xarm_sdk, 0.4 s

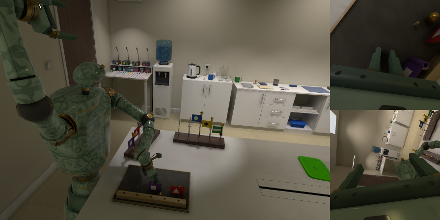R 208 -248 894, 25 95 -21, 46 -31 -84, 110. L 474 -4 39, 35 21 -91, 52 -86 0, 20. Base. Camera 685 -914 901, -17 90 -40, 98 20 3
right.set_servo_cartesian([207.6, -247.5, 894.0, -104.1, -30.5, -7.5])
right.set_gripper_position(850)
left.set_servo_cartesian([473.9, -4.2, 39.0, 180.0, -24.0, 31.2])
left.set_gripper_position(151)
base.move(0.0, 0.0, 0.0)

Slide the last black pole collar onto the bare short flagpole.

right.set_servo_cartesian([207.5, -246.3, 894.2, -104.2, -30.5, -7.4])
left.set_servo_cartesian([484.5, 79.8, 85.4, 180.0, -23.9, 41.9])
left.set_gripper_position(0)
